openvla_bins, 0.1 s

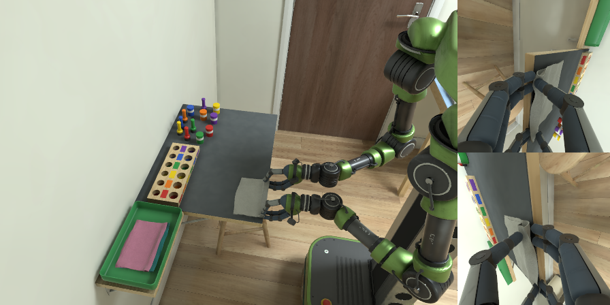R 170 126 1372, -73 39 56, 65 63 42, 13, tips 0 -26 144, 12 5 147, -12 4 145. L 141 227 1265, -73 39 56, -65 -63 -42, 0, tips 0 9 145, 12 -6 148, -12 -6 149. Base. Camera 1045, 0 -72 -69

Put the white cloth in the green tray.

128 128 128 128 128 128 0 128 128 128 128 127 128 128 126 128 128 128 128 128 128 128 0 128 128 128 128 128 128 128 128 128 128 128 128
